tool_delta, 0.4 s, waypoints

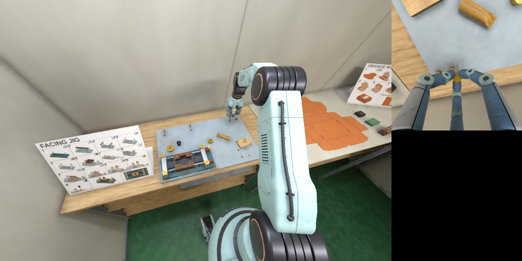R 236 621 615, 0 100 1, -85 0 52, 10, tips 0 -12 146, 12 6 146, -11 7 146. Base. Camera 734, 0 79 61, 100 0 0

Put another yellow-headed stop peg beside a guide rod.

R642484483500501500490t500517490i477488485m522487485 B500500500
